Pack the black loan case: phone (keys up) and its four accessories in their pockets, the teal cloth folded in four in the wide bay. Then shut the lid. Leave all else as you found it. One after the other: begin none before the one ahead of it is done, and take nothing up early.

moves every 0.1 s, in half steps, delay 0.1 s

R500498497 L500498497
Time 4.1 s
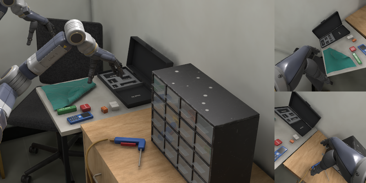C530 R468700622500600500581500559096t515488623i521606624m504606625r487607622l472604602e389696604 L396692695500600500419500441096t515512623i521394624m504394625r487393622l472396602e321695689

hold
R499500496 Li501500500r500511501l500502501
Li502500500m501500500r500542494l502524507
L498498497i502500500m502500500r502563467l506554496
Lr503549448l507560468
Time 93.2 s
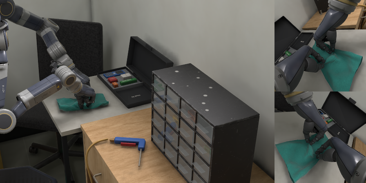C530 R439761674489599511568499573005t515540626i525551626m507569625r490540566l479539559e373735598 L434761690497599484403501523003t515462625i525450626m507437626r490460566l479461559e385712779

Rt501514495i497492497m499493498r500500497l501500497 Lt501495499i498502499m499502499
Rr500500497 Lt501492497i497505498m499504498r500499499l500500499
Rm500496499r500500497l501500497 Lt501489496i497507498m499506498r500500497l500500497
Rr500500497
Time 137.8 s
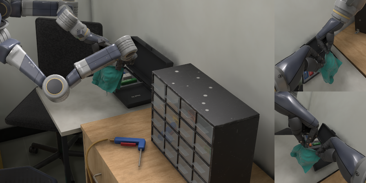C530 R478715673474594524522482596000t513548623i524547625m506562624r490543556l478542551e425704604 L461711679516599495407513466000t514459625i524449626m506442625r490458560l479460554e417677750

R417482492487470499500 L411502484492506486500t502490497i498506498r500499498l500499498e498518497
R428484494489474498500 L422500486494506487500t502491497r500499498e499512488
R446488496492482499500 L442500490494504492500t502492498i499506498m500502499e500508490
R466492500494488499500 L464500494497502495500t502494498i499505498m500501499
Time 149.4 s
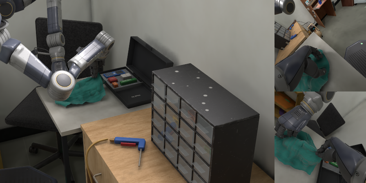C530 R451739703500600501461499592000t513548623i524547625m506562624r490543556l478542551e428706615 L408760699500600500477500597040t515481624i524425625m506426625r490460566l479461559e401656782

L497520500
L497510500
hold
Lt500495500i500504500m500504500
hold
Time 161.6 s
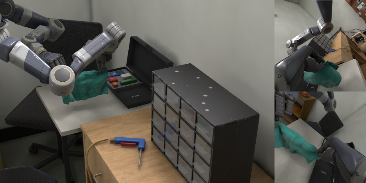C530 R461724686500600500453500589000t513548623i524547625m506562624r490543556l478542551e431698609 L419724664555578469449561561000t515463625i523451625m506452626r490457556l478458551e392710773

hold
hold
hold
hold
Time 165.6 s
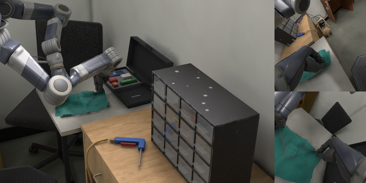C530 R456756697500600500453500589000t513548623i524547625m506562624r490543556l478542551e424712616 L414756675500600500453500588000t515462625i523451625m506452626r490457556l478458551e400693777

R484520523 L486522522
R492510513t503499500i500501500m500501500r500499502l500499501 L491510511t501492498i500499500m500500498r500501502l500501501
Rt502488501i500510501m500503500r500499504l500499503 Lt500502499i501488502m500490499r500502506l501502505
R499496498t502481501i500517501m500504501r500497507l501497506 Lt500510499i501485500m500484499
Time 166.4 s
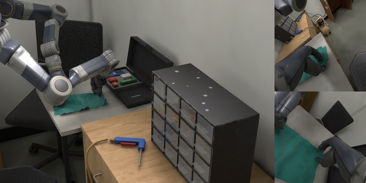C530 R453760701500600500453500589022t515528624i524565626m506566625r490540565l479539559e424713618 L412760679500600500453500588024t515473624i524434626m507434625r490459562l478460556e398694780

R499468498 L499468498r500500502
R502450496 L501450494r500500502l500500502
R505438489t500496500i500504500m500504500 L503438491t500504500i500496500m500496500r500500502e523456494
R514436475t500492500i500508500m500509500 L514438475t500508500i500492500m500492500
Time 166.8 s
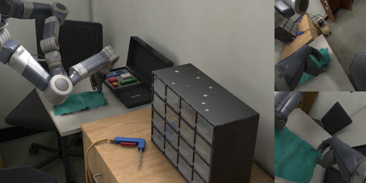C530 R454754701500600500453500588024t515527624i524566625m506566625r490540566l479539559e425711617 L412754679500600500453500588024t515473624i524434625m507434625r490460565l478460558e399691780

R524442464e516468481 L521442461l501501501
R524456464 L520456462
R516470474 L515470473
R506484488 L506484488
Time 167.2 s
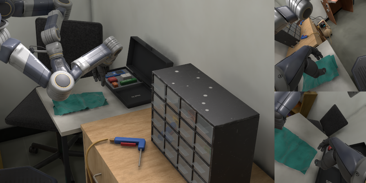C530 R458741694500600501454499589040t515520624i524574626m506575625r490540566l479539559e428705613 L416741672500600500453500588039t515480624i524426625m507426625r490460566l479461560e407683773

L500494497
R498500501 L498500501
hold
hold
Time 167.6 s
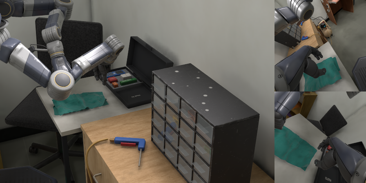C530 R459740693500600501453499589040t515520624i524574626m506575625r490540566l479539559e428705613 L417740671500600500453500588040t515480624i524426625m507426625r490460566l479461560e407682772

hold
hold
L498502501
hold
hold
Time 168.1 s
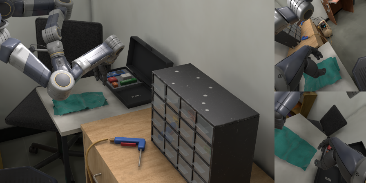C530 R459740693500600500453500589040t515520624i524574626m506575625r490540566l479539559e428705613 L417740671500600500453500588040t515480624i524426625m507426625r490460566l479461560e407682773

hold
R499498491500506500500 L498500504500496500500
R499498481500512500500 L500500510500488500500
R500500466500520500500 L503502518500478500500
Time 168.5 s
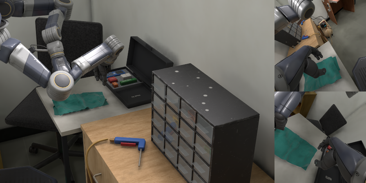C530 R459740691500600500457500590040t515520624i524574626m506575625r490540566l479539559e427706611 L417740672500600500450500586040t515480624i524426625m507426625r490460566l479461560e407683773

R502502454500528500500 L504504524500472500500
R504502446500532500500 L502506528500466500500e486518512
R502502443500534500500 L503506529502464499500
R503500442500536500500e458518451 L505504531502464499500
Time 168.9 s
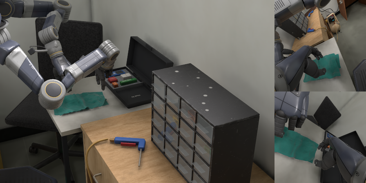C530 R460740682500600501476499597040t515520624i524574626m506575625r490540566l479539559e421709604 L418741677500600500433500574040t515480624i524426625m507426625r490460566l479461560e404687775

R503500442500538500500 L504504534500462500500
R503502442498538501500 L504506534500462500500
R503502442498536501500 L505506531502464499500
R501502446499536498500 L505506531502464499500e493516497
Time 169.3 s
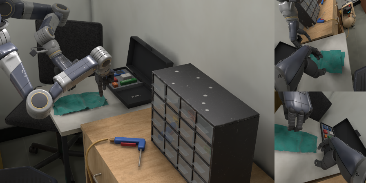C530 R461741667500600500508500600040t515520624i524574626m506575625r490540566l479539559e409715592 L420743685500600500413500549040t515480624i524426625m507426625r490460566l479461560e400693777

R498504452499536498500 L506508530500462500500e495516496
R491508460500536500500 L512512524500462500500
R487510468498536501500 L520516518500464500500
R485510471498536501500e453520492 L526522513500464500500
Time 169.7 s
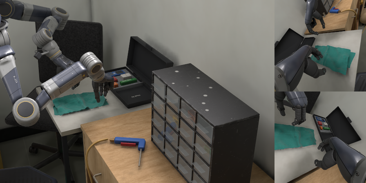C530 R460743658500600500535500594040t515520624i524574626m506575625r490540566l479539559e397721589 L423745690500600500403500523040t515480624i524426625m507426625r490460566l479461560e399698775

R484512474500536500500 L531526510502462499500
R483512475500536500500 L532526507502462499500
R480512475500536500500 L529526507500464500500e508520470
R481510477499534498500 L526532506500470500500
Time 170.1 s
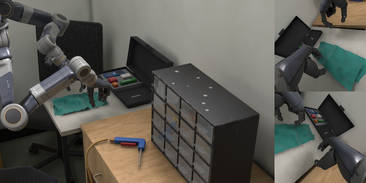C530 R457745653500600500557500582040t515520624i524574626m506575625r490540566l479539559e389725589 L430751692500600500400500498040t515480624i524426625m507426625r490460566l479461560e400703771

R485510479497530500500 L521536505500476500500
R490506485498522501500 L509536503500486500500
R492504491500514500500 L501534502
R495502496500508500500 L498528501
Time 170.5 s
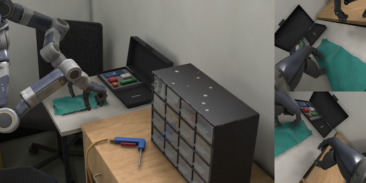C530 R455747648500600500573500569040t515520624i524574626m506575625r490540566l479539559e378731593 L433759692499600500401499483040t515480624i524426625m507426625r490460566l479461560e399708766

L498520501
L498512501
hold
Lt500494500i500505500m500505500
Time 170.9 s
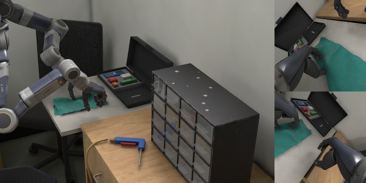C530 R454747648500600500574500568040t515520624i524574626m506575625r490540566l479539559e378731593 L433762692500600500401500483040t515481624i524426625m507426625r490460566l479461560e399708766

hold
Li500505500m500505500
Lt500495500i500505500m500505500
Li500505500m500505500
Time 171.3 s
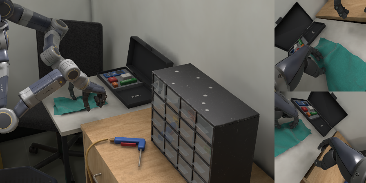C530 R454747648500600500574500568040t515520624i524574626m506575625r490540566l479539559e378731593 L433762692500600500401500483031t515477624i524431625m507431625r490460566l479461560e399709766

Lt500495500i500505500m500505500
Lt501495500i500506500m500505500
Lt501495500i500506500m500505500
Lt501495500i499506500m500505500
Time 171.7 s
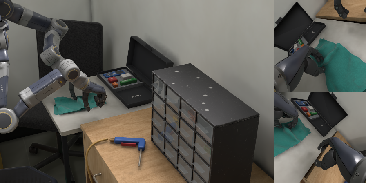C530 R454747648500600500574500568040t515520624i524574626m506575625r490540566l479539559e378731593 L433762692499600500401499483019t515472625i524439626m507439625r490460566l479461560e399709766

Lt500494500i499506500m500505500
Lt500494500i500506500m500505500
Lt500494500i500507500m500505500
Lt500494500i500507499m500505500
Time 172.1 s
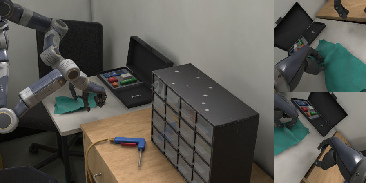C530 R454747648500600500574500568040t515520624i524574626m506575625r490540566l479539559e378731593 L433762692500600500401499483008t515468625i524445626m507444625r490460566l479461560e399709766

Lt500493499i500507498m500506499
Lt500498499m500506499
Lm500506500
Lt501492498i498502499m499501499l500500499
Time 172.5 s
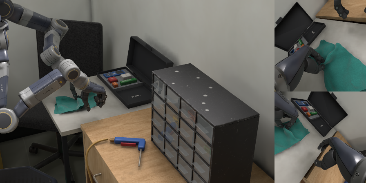C530 R454747648500600500574500568040t515520624i524574626m506575625r490540566l479539559e378731593 L434762692500600500401500483002t515467625i525451625m507450626r490460566l479461560e399708766

Lt501487497i498503499m499502498r500500497l500500498
Lt501486497i498504499l501500497
Lm500503498r500500497
L497502502500500497500r500500497l501500497
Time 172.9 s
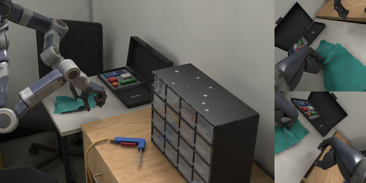C530 R454747648500600500574500568040t515520624i524574626m506575625r490540566l479539559e378731593 L433761692500600500401500483001t514465625i524450626m506449625r490460563l479461557e399709766

L497496502502502496500t501487496m500504498r500500497
L491494504503504491500r500500497l500500498e502492503
L486496508502506482500m499505498r500500497l500500498e499492508
L482498510502508474500i499505498l500500498
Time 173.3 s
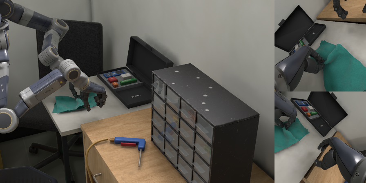C530 R455747648500600500574500568040t515520624i524574626m506575625r490540566l479539559e378731593 L433761693505600501401505485000t514464625i524450626m507449625r490460560l479461554e399708767

L479498512504508471500r500499498l500499498
L479500512503508469500
L481500511504510471500r500499498l500499499
L484500509503508476500r499499499l500499499
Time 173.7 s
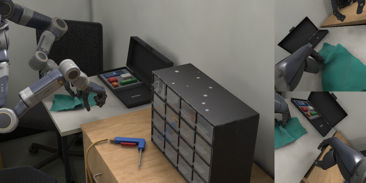C530 R454747648500600500574500568040t515520624i524574626m506575625r490540566l479539559e378731593 L429760696530595502405530493000t515464625i525450626m506448626r490459557l479460552e397708770

L487502506501506484500r499499499
L491502504501504492500r500499499l500499499
Lr500498499
hold
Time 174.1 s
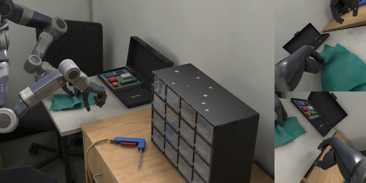C530 R454747648500600500574500568040t515520624i524574626m506575625r490540566l479539559e378731593 L428760697537593501407537496000t515464625i525450626m506448626r490458556l478459551e397708770

Lt501489497
hold
R498500504501498502500 L500500503499498498500
R497504507503494505500 L501496502494498499500e502494503
R499512513507486507500 L502490503491498497500
R501520519512480514500 L503482505485496496500
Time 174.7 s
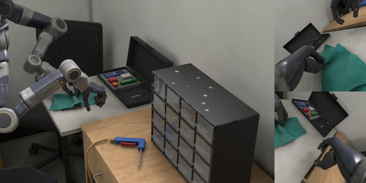C530 R454748649498600502571500570040t515520624i524574626m506575625r490540566l479539559e380731593 L428760697538592499408538494000t515464625i525450626m506448626r490457556l478458551e397707771

R502522523514478517500 L502480506482494495500
R501524526514476517500 L502478506482494495500
R499520523513478515500 L501480504483496497500
R499514516510486510500 L502486503488498496500
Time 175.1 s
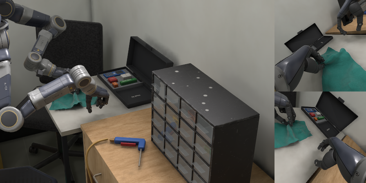C530 R454753655484598510558501582040t515520624i524574626m506575625r490540566l479539559e386728592 L429755697541590489409539485000t515464625i525450626m506448626r490457556l478458551e393706776

R499506508506492505500 L501492502493498497500
L498496501
R498500501
hold
